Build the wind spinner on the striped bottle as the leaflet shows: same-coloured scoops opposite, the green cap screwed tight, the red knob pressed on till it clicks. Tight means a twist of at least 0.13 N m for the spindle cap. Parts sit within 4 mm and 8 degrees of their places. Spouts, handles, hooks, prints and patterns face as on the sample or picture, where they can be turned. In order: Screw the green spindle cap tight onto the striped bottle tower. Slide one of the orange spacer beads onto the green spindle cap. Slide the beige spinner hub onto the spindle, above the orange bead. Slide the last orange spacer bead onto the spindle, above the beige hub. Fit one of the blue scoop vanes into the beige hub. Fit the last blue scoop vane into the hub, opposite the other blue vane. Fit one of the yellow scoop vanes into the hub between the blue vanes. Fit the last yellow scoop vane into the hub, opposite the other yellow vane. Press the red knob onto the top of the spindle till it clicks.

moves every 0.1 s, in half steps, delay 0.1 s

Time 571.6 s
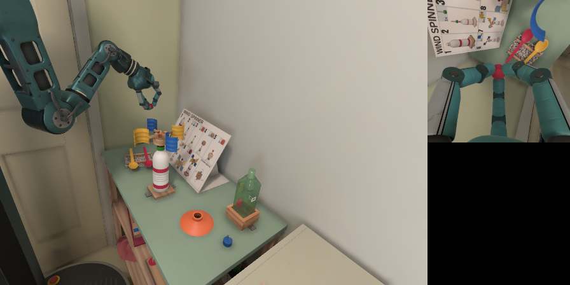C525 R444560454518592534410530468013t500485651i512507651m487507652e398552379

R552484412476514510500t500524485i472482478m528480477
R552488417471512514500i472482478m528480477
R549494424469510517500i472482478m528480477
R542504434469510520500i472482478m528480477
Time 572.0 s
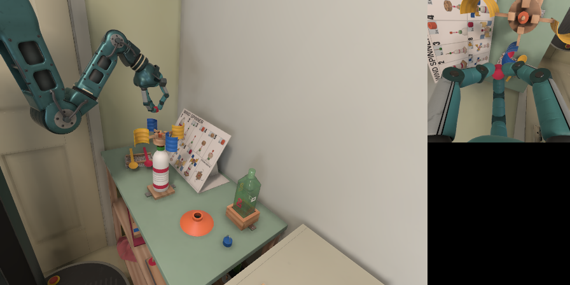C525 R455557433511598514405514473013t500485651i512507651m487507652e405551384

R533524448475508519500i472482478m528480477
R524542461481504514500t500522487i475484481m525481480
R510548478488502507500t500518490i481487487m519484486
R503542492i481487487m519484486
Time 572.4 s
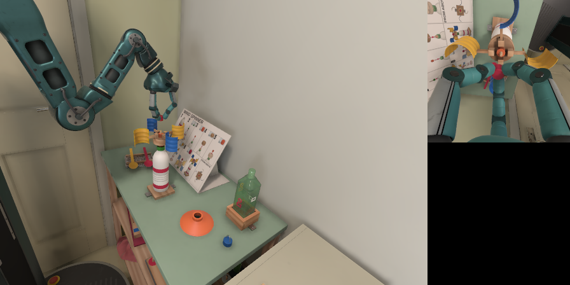C525 R460563425501600500403501475013t500485651i512507652m487507652e408550384

R500524500500500500500i481487487m520484486
R499508502i481487487m520484486
R500500500500500500500i481487487m520484486
R500500500i481487486m520484485
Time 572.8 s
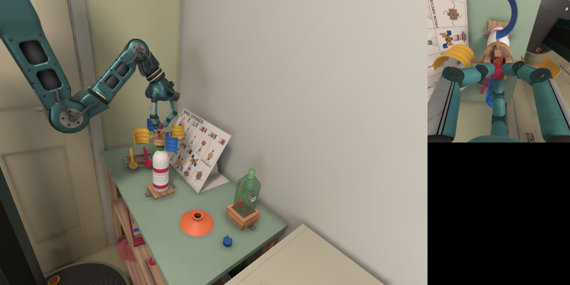C525 R460567424500600500403500475013t500485651i512507652m487508652e407550382

Ri481487486m520484485
R499502502i481487486m520484485
R501506503i481487487m520484486
R502508501i481487487m520484486
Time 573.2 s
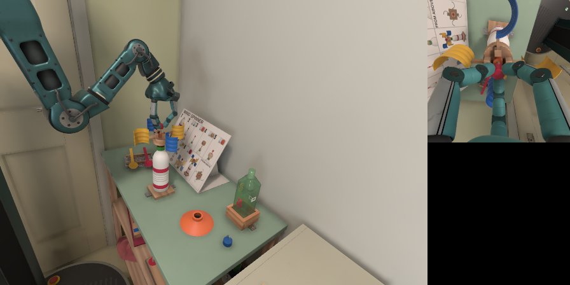C525 R460568424500600499403500475013t500485651i512507651m487508652e407550382

R502508501i481487487m520484486
R500508500i481487487m520483486
R500510500i481487487m520483485
R500510500i481487487m520483485
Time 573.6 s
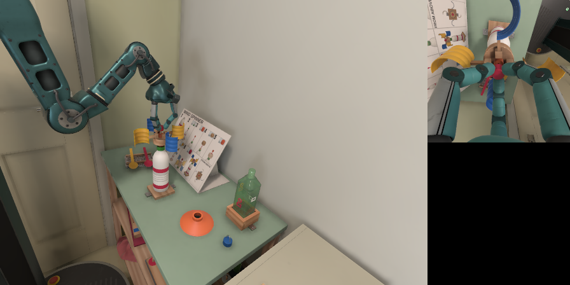C525 R460570425500600499403500475013t500485651i512507651m487508652e406551382

R500508500i481487487m520483485
Ri481487487m520483485
R500502500i481487487m520483485
Ri481487487m520483485
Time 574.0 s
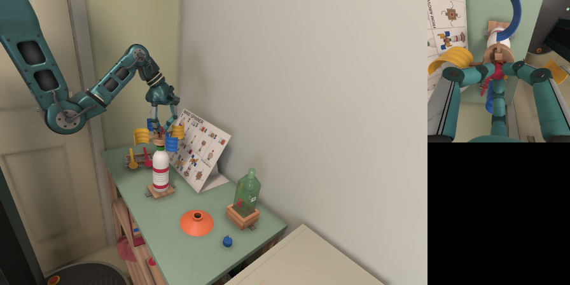C525 R460571425500600500403500475013t500485651i512507651m487508652e406551381

Ri481487487m520483485
Ri481487487m520483485
R500506500i481487487m520483485
R500510500i481487487m520483485
R500514500i481487487m520483485
R500516500i481487487m520483485
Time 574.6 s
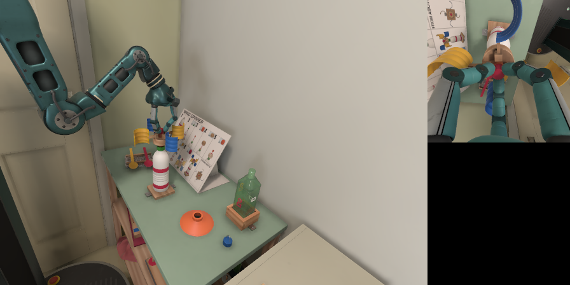C525 R460572425501600500403501475013t500485651i512507651m487508652e405551380

R500522500t499520488i478485484m523482482
R500528500t499523487i475484482m525480480
R500532500498500503500t500524486i471483477m530482476
R500536500
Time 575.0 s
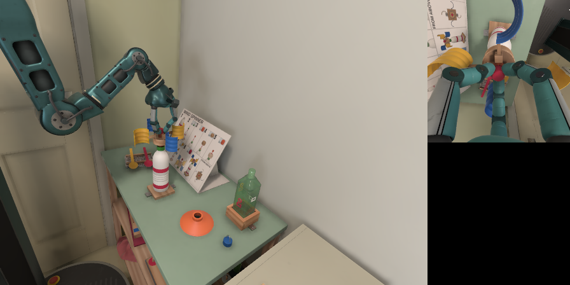C525 R460573425502600501403502475012t500485651i512507651m487507651e404551380

R500536500m530483477
R500536500
hold
R500532500
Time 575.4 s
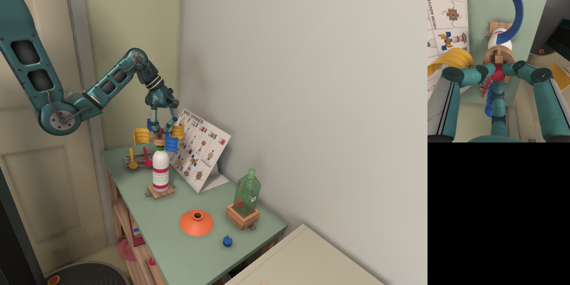C525 R460573425502600501403503475012t500486650i512507650m487507651e404551380

R500522500
R500510500
R500502500
R500496500
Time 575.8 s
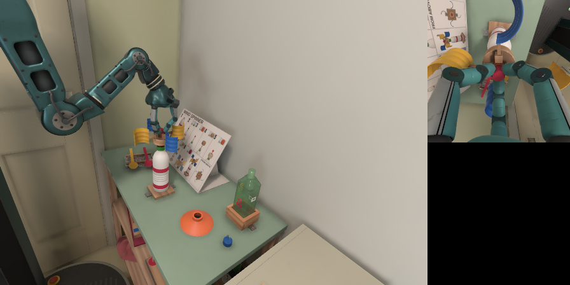C525 R460573425501600500403500475013t500485651i512507651m487507651e405551380

R498496499
hold
Rt500520489i474485482m526485482
Rt500521488i473484480m528484480
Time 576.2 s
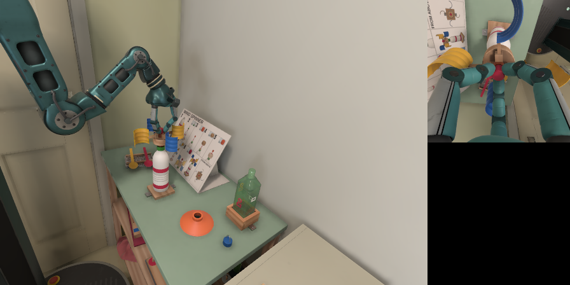C525 R460572425500600499403500475013t500485651i512507651m487507651e405551381

Rt500517491i478487485m523487485
Rt500506498i492495496m508495496
R500498500t500499500i501500500m500500499
Rt500499500m499500500
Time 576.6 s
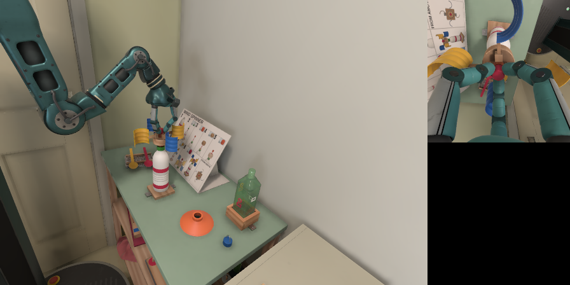C525 R460572425500600499403500475016t500484652i513508652m486508652e405551381

R500498500t500499499i501501499m499500499
R500484500t500498499i501501499m499501499
R500466500
R503448499502506497500
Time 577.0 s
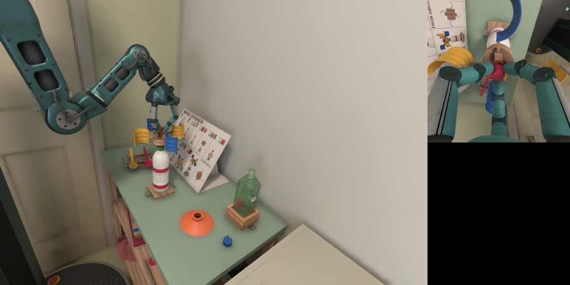C525 R460569425500600499403500475020t500481651i515509651m484509651e407551382

R503442499503510492500i502501500m499501500
R502462501502516489500t500499501i502501501m498501501
R502490501502520487500t500498501i503502501m498501501
R501516503501518488500t500498501i502501501m498501501
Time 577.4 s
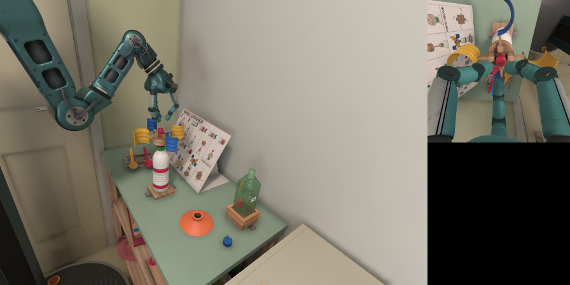C525 R461561425507600501401507486023t500480651i517510652m483510652e408550385

R502528501500510493500
R500522500t500499501
R500510500500502500500
R502500501
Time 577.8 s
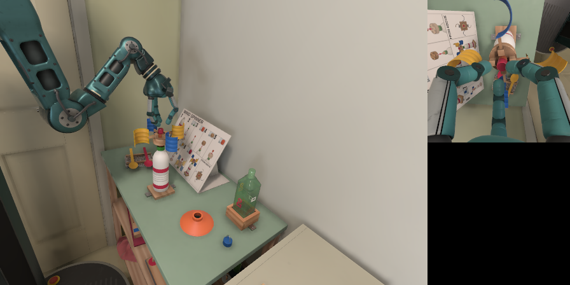C525 R461565425510599501401510491026t500479652i518510652m482511652e405551383

hold
hold
hold
R500502500t500505500i497498501m503498501
R500504500
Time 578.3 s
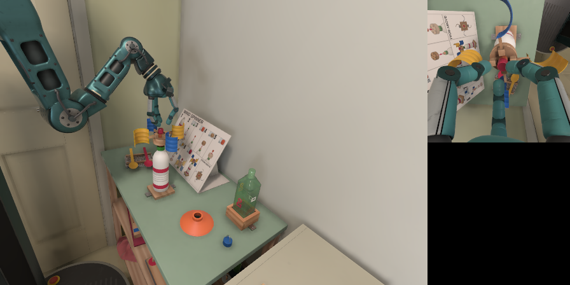C525 R461565425510599501401510491024t500480653i518510652m482510652e405551383

R500506500t500505500i496498500m504498500
R500506500t500505500i495497500m505497500
R498508499t500505500i495497500m505497500
R498508499t500505500i495497500m505497500
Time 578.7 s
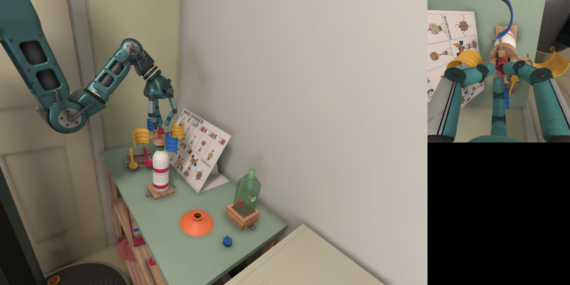C525 R461566425510599501401510491012t500487653i512507653m487507653e405551382

R500508500t500505500i495497500m505497500
R500506500t500505500i495497500m505497500
R500506500t500505500i495497500m506497500
R500506500t500503498i495497497m505497497
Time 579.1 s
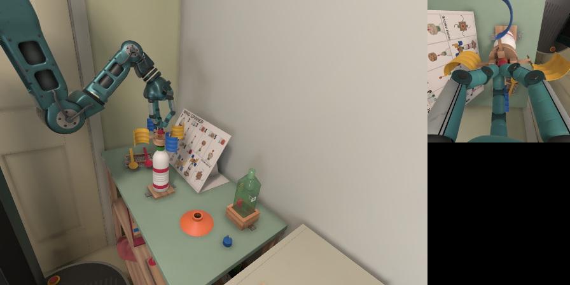C525 R461568425510599501401510491001t500492653i508504654m492504654e404551381

R499506502t500506497i492496496m507496496
R500510500
R500516500
R500526500t500505498
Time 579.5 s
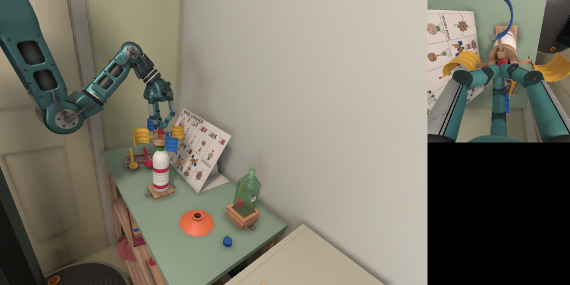C525 R461568425511599501401511491000t500493653i506504653m493504653e404551381

R500536500
R501544498
R502546501
R502548501i494497498
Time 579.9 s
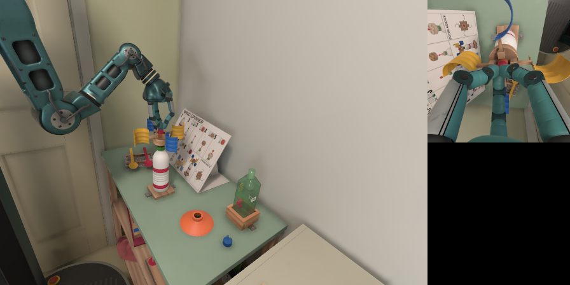C525 R461569425512599503401512491000t500493653i506504652m493504652e403551380

hold
R508504506499500502500t500504498i495497499
Rt500502498i497499499m503498499
Rt500499499i501500500m501500500
